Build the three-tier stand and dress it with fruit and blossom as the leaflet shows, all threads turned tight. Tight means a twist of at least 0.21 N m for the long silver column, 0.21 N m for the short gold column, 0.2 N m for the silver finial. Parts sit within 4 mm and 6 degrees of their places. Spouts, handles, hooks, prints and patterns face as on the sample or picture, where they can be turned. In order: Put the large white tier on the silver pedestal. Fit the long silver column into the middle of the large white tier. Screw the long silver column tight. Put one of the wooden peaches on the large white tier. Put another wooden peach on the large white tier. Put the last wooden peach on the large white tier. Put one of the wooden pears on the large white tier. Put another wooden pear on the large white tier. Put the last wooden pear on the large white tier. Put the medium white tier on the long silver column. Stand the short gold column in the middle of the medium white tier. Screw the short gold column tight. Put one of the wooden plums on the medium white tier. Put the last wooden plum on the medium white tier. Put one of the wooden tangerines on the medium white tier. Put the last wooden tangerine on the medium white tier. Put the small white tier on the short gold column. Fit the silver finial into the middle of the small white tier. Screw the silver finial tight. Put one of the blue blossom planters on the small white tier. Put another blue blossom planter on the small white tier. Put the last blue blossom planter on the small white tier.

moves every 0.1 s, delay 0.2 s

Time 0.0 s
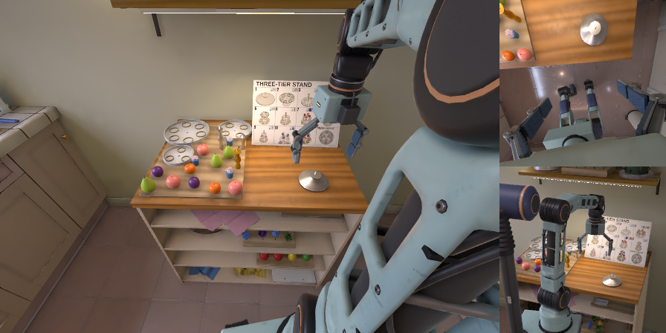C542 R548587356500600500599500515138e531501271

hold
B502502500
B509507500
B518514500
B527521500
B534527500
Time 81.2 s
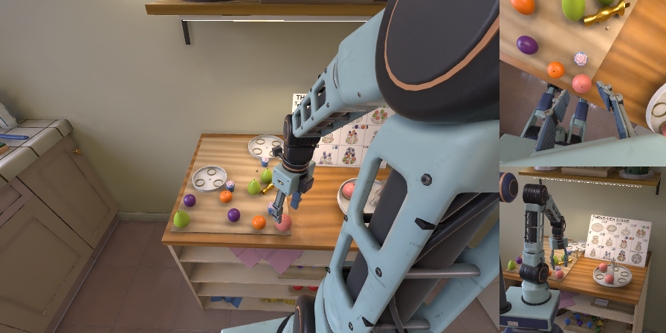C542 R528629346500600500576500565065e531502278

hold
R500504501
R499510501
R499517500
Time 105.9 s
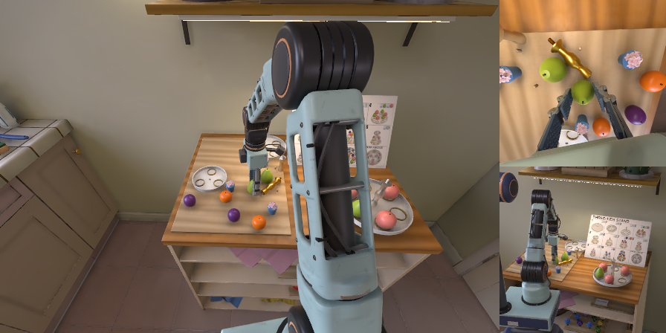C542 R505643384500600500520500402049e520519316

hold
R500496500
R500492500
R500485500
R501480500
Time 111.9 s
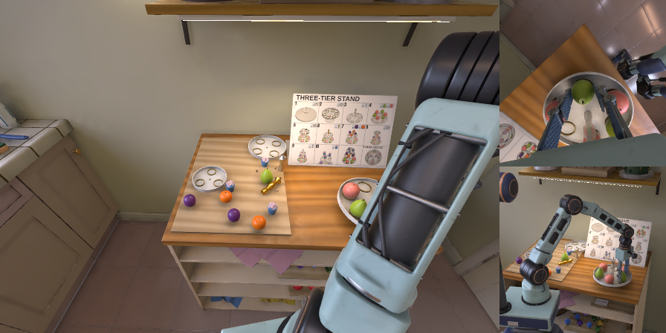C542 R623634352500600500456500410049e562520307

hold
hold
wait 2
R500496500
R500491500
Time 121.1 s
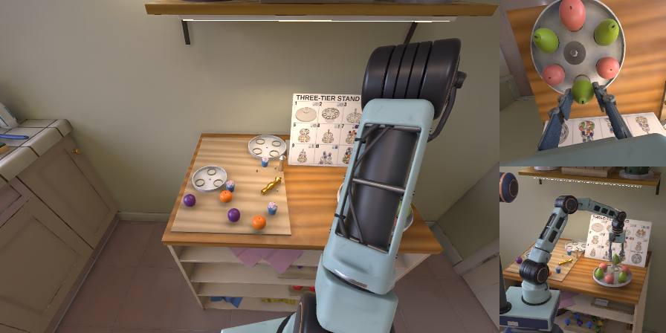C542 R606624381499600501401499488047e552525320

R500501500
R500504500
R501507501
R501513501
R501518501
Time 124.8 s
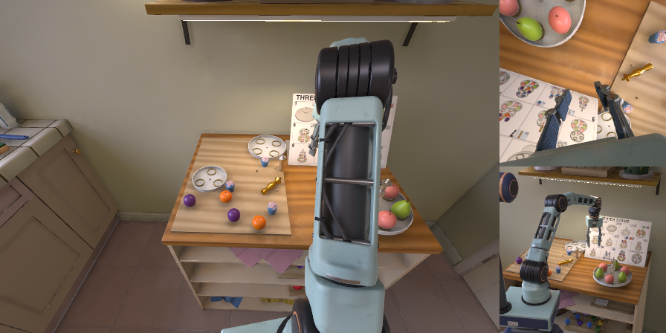C542 R562615407500600501416500445052e535527326

R452509523500483501500
R453511523500483500500
R454512523501483500500
R455515523501484500500
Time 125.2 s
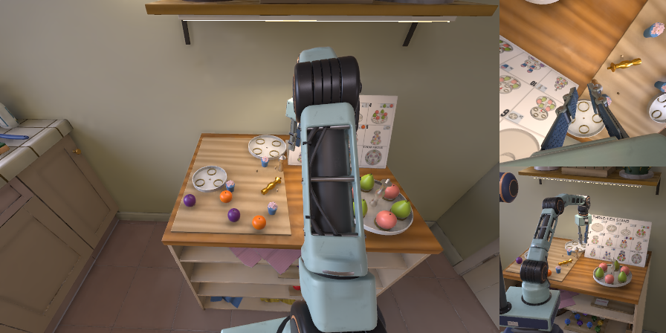C542 R544618416500600500431500428026e529534332

R457520522500487500500
R460525521500490500500
R470530517501493501500
R481531511
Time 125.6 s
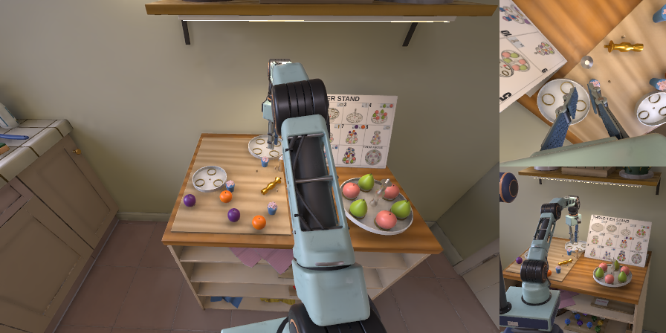C542 R522625427500600500452500412026e522546340

R490525506
R496517502
R500508500500500500500
R501502500
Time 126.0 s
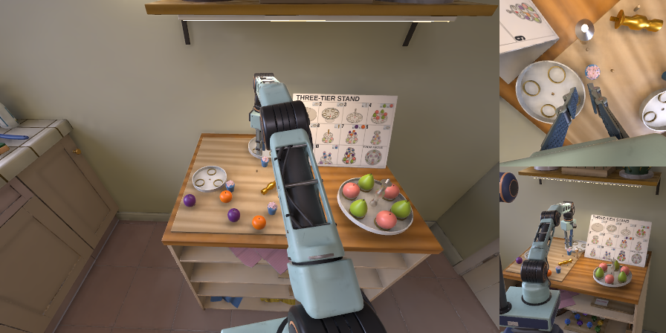C542 R513636432500600500458500409026e518557345

hold
hold
hold
R500500500
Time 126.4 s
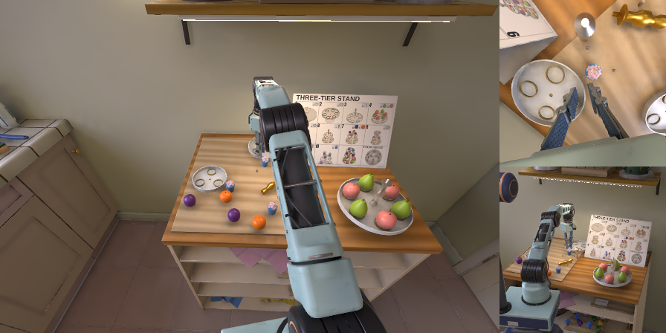C542 R513640432500600500458500409026e518558346

R500501500500500500496
R499503500
R499505500
R499505499
R500505499
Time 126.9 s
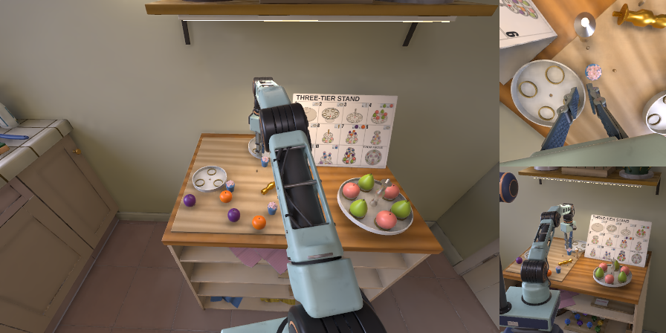C542 R512640432500600500458500409022e518558346

R500505500
R500505500
R500505500
R500505500
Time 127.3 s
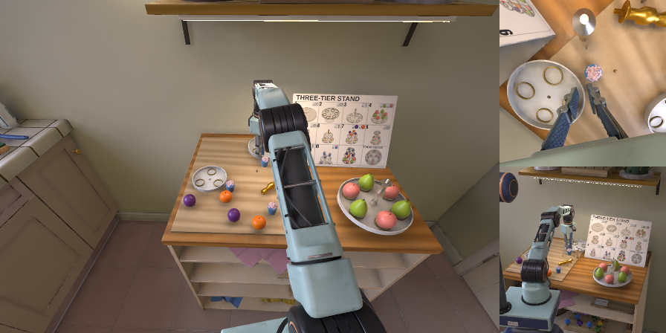C542 R512643432500600500458500409022e518558346

R500506500
R500506500
R500506500
R500504500
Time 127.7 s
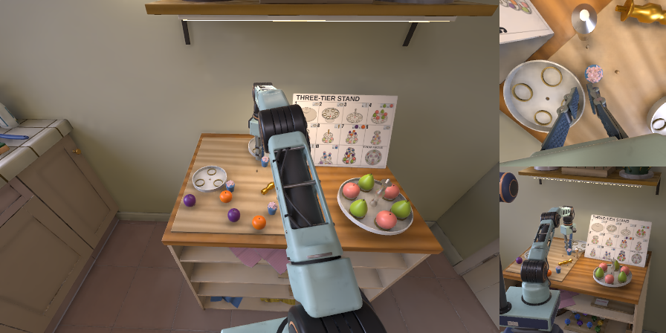C542 R512645432500600500458500409022e517559346

R500500500
hold
hold
hold
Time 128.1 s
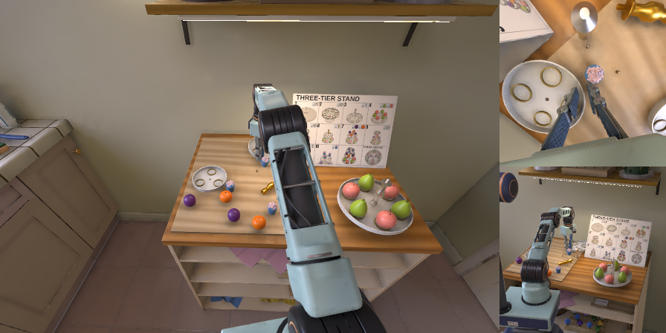C542 R512645432500600500458500409022e517559346

hold
hold
R500500500500500500478
hold
R500501500
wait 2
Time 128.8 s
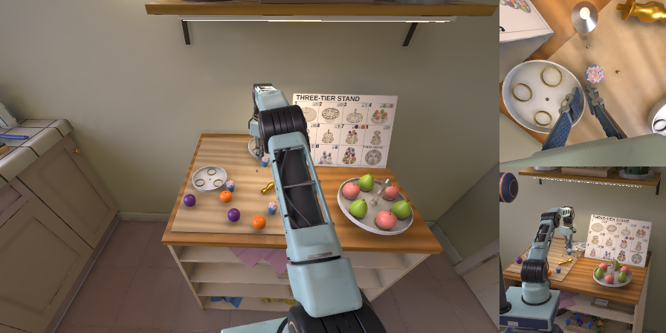C542 R512645432500600500458500409011e517559346

hold
hold
hold
R500496500
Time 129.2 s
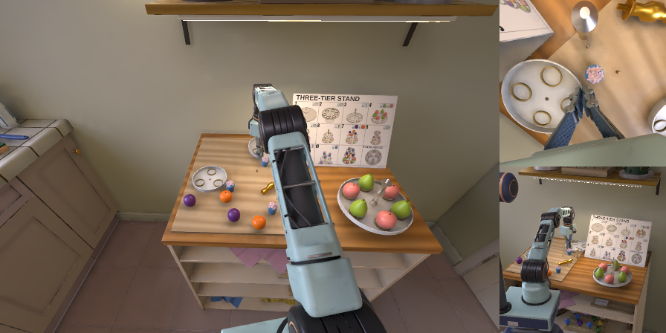C542 R512646432500600500458500409002e517559346

R500492500
R500484500
R500479499
R498472494501500500500
R495469488
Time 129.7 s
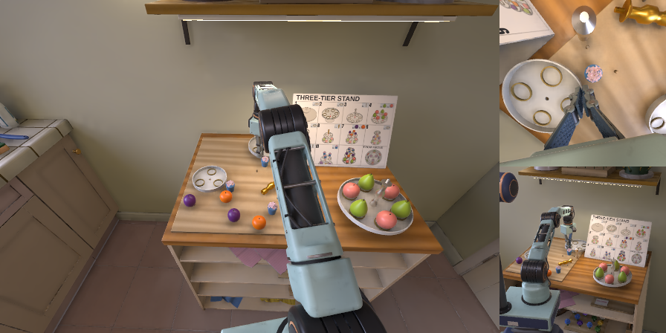C542 R512644432500600500458499409002e518558346

R491466476501499500500
R488466466500497500500
R488465459500494500500
R491467457500492499500
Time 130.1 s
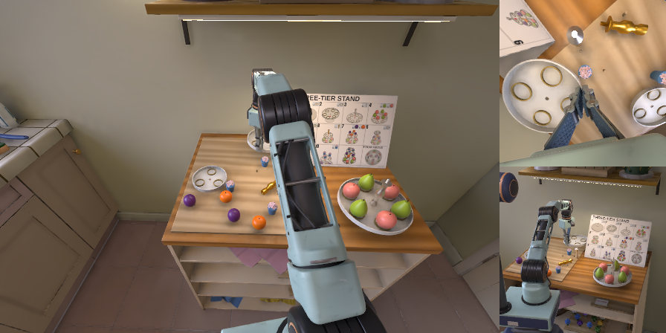C542 R510630426499600501458500409002e516546339

R498469457500490499500
R506472456499487500500
R521476459499486500500
R533481464500486499500
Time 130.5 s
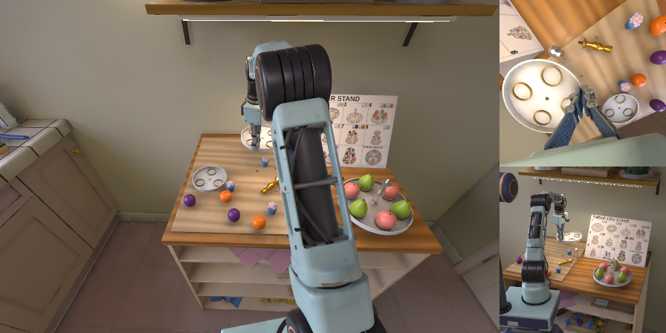C542 R506618411500600502467501406002e515525322

R543487471500486499500
R548491477500486500500
R551494482499487500500
R553495483500487499500
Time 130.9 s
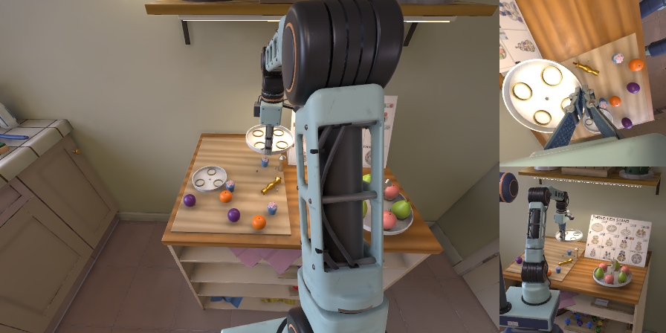C542 R519608393500600502490502401002e522513307

R553497485500486499500
R552498487500486499500
R552498488501486500500
R552498488501486500500
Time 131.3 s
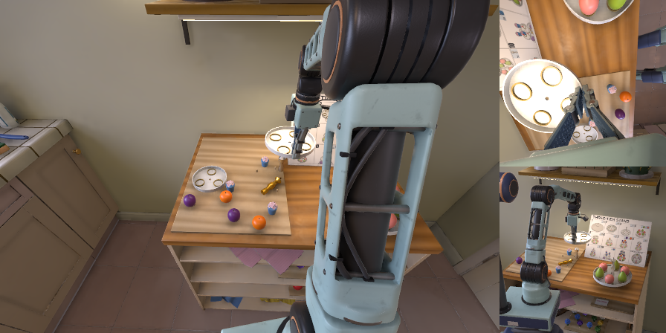C542 R541606385499600502511502401002e530510301

R553498488501487499500
R553499490501487499500
R553498489501487499500
R553498489500487500500
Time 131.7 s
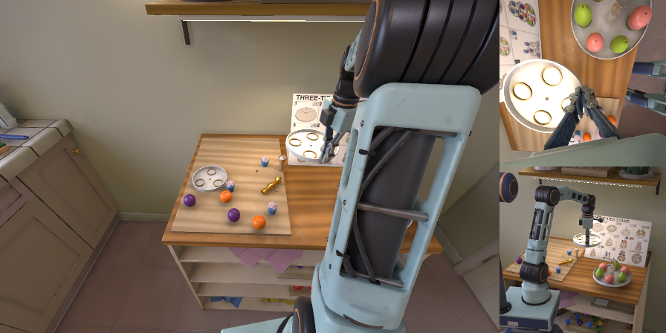C542 R564605380499600502531503405002e537509299

R552498490500489500500
R552499490501491500500
R548498490501494499500
R541497491501496499500
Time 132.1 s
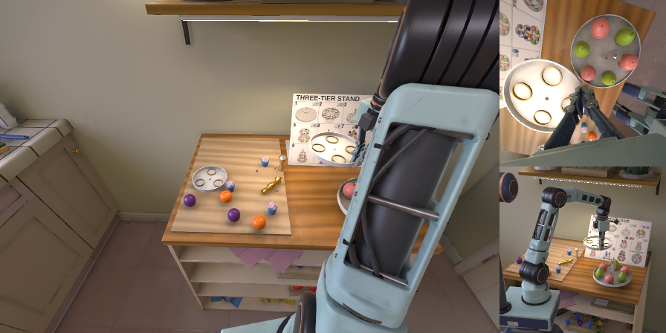C542 R587605375498600502548503412002e545511301

R529498494
R517499497
R507499499
R502500500500500500500
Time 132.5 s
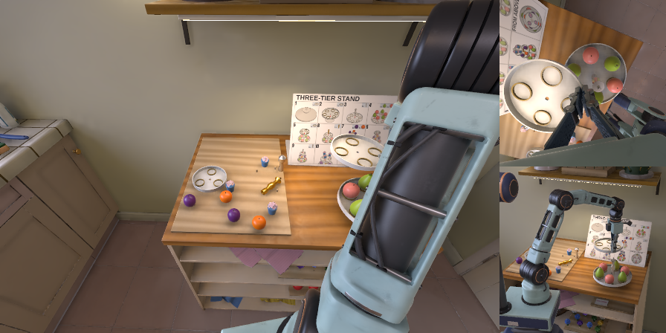C542 R605604371498600503554503416002e552514303

hold
R500500500
R500499499
R501499495
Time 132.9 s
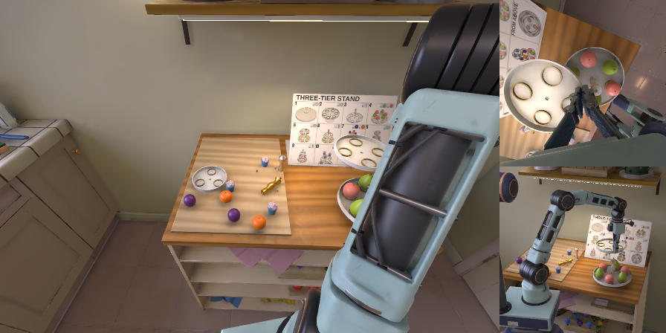C542 R607604371499600503554503416002e553515304

R504499490
R508498481
R511498472
R514498462500500501500
